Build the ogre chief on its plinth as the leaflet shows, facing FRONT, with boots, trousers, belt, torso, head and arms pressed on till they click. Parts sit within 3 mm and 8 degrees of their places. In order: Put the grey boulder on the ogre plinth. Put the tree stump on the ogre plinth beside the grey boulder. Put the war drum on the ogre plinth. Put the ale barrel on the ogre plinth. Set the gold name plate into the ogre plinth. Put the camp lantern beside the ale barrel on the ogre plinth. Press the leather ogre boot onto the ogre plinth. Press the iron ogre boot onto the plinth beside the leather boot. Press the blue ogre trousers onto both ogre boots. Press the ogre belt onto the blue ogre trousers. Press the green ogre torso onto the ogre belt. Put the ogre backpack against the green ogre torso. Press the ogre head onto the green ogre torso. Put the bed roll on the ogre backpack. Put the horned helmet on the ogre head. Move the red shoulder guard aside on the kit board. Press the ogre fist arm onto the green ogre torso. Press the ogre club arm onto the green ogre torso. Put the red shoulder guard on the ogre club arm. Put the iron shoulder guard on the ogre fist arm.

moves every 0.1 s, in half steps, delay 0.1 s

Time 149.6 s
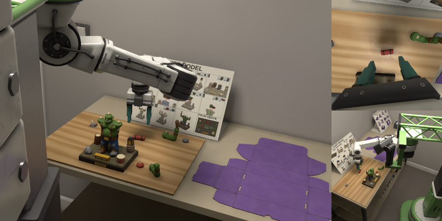C526 R485683595500600499599500488065e515607520

R501550502
R500530500e491520496
R500514500
hold
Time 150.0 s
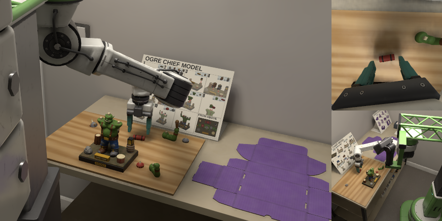C526 R485693596500600500599500485065e512613521

hold
hold
R502506499
R502516501
R501526502
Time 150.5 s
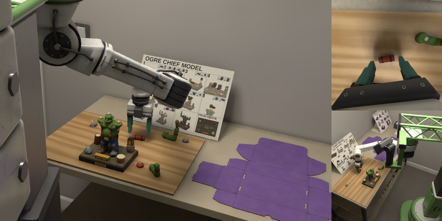C526 R486694596500600500599500485065e512613520

R500530500
R500526500
R500516500
R500508500
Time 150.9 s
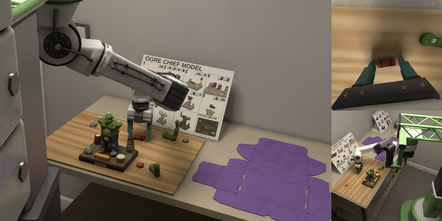C526 R486700596500600500599500485065e510616521

hold
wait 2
R500498500500500500496
hold
hold
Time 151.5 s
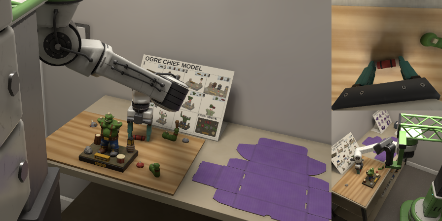C526 R486700596500600500599500485065e510616521

hold
R499500498500500500496
hold
R500500500500500500496
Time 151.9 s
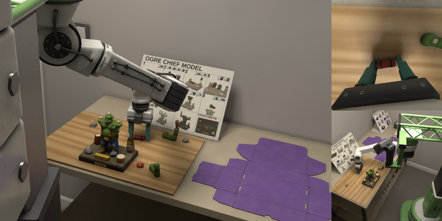C526 R486700596500600500599500485057e510616521

hold
R498498501500500500496
hold
R500500500500500500496
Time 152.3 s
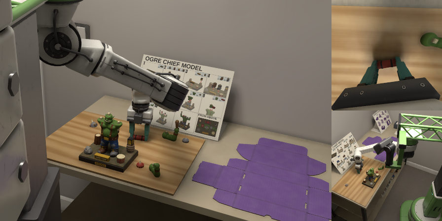C526 R486700596500600500599500485049e510616521

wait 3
R500500500500500500496
hold
hold
R500490500
R499476498
R499456498500502500500
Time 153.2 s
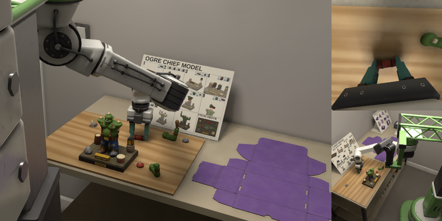C526 R486700596500600500599500485048e510616521

R497442497
R492434488500504500500
R484434480500504500500
R478436473498506501500e516482483
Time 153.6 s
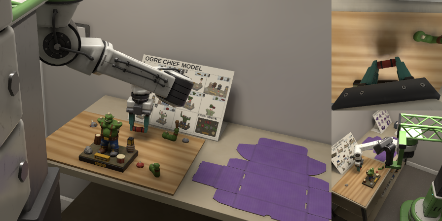C526 R485688595500600500599500483048e513611520

R475440470498508501500
R471446464500508500500
R468450459500508500500
R465452458498508501500
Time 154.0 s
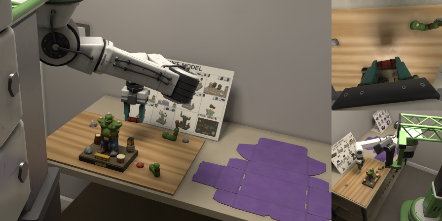C526 R479676589500600500598500478048e517607515

R465454456498508501500
R464458454498508501500
R464460454500510500500
R462462455500510500500
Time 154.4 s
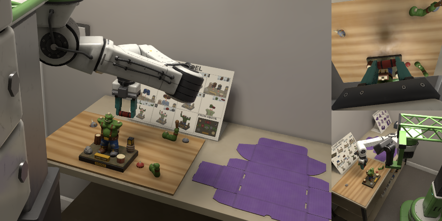C526 R472666579500600500596500472048e519604512

R465468456498508501500
R472490466498506501500e497514490
R481512478500504500500e495520489
R491518490
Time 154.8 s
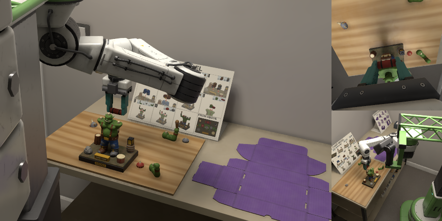C526 R465660571500600500594500466048e520605509

R497514497
hold
R500504500
hold
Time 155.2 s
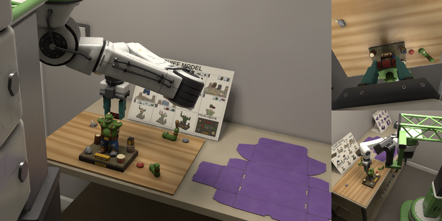C526 R463663569500600500594500465048e519607508

hold
hold
R500504500
R502510499498502501500
R502512499
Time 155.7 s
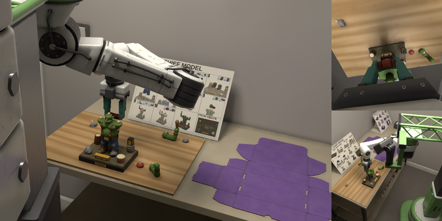C526 R464663569500600500594500465048e519607508

R500512500
R499514498
R499514498
hold
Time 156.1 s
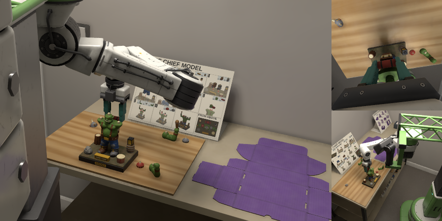C526 R464667569500600499593500465048e518608508

hold
R500502500501500502512
hold
R500502500500500500500
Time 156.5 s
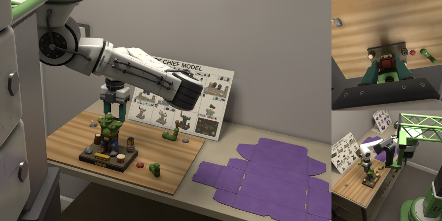C526 R464668569500600499593500464048e518609507

hold
hold
R500498500
hold
hold
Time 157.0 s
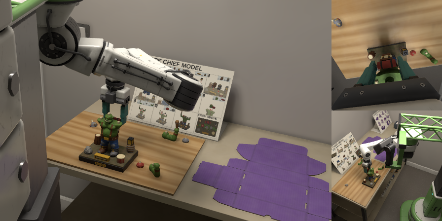C526 R464668569500600499593500464060e518609507

hold
R500484500
R497468503500498500500
R488456522500488500500
R475456544500476500500
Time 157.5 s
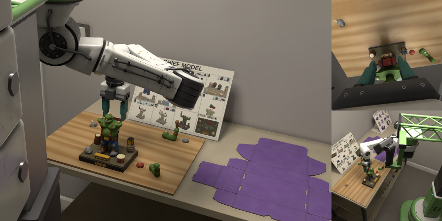C526 R463663570500600499594500466060e519607508

R464484564500468500500
R457518575500462500500
R453538578500460500500
R455546577502460499500e455514575
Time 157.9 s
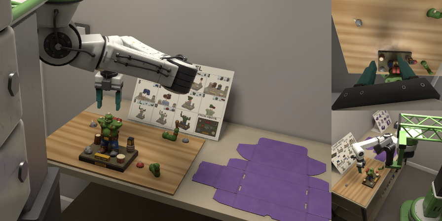C526 R455662584500600499600500490060e515603524

R457548577502460499500e451516570
R457550577502460499500
R455548577502462501500
R455550577501462502500
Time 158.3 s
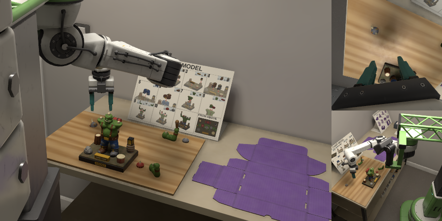C526 R446673601500600499598500520060e505605540

R457550577500462500500
R459550570502464499500
R472550554502470501500
R483548534502480501500
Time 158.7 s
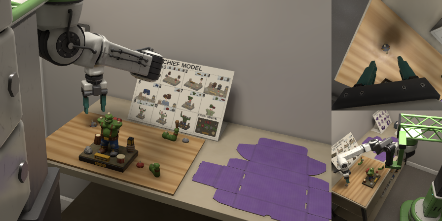C526 R438682615500600499591500542060e491607554

R492538517502490499500
R497528505
hold
hold
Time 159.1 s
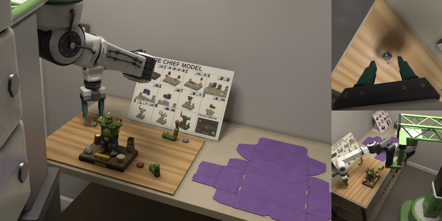C526 R435690619500600499586500551060e485610557

hold
hold
R500512500500500500496
R502524499502502499500
R500536500
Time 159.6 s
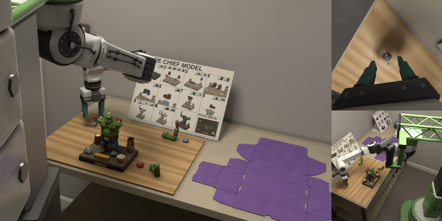C526 R436691619500600500586500551060e484610557

R500542500
R500536500
R500522500500500500496
hold
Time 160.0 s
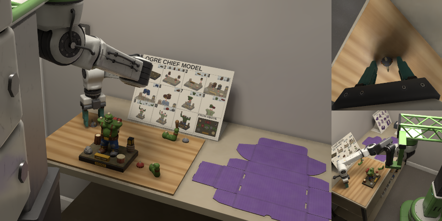C526 R436700619500600500586500550056e482614556

R500502500
hold
hold
R500500500500500500496
hold
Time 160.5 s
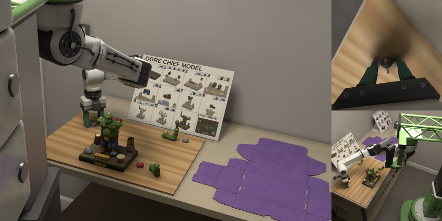C526 R436701620500600500586500550052e481615556

R499498498500500500496
hold
R502498499500500500496
hold
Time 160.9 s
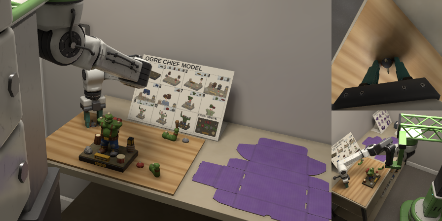C526 R436701619500600500586500550044e482615556

R500500500500500500496
hold
R500500500500500500496
hold
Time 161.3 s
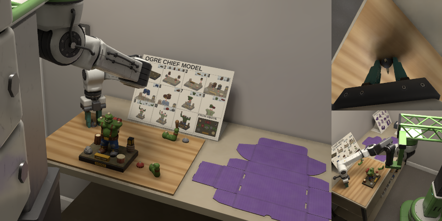C526 R436701619500600500586500550036e481615556

R500498500500500500496
hold
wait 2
Re497514490
Re495530483
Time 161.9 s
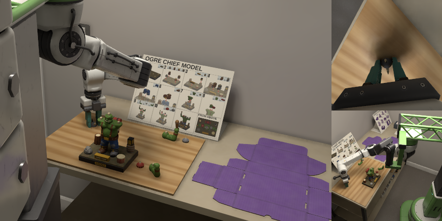C526 R436701619500600500586500550033e482615556

Re492536479
Re490536480
Re488534480
hold
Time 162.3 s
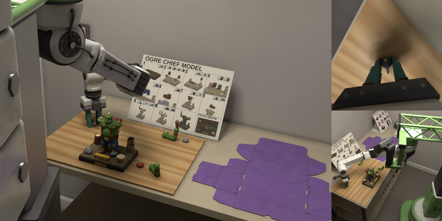C526 R436701619500600500586500550033e480621552

hold
hold
hold
R499490498
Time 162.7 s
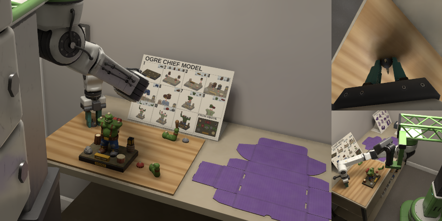C526 R436701619500600500586500550033e479624551

R501478496
R506460486500494500500
R511448474500490500500
R516446460500488500500
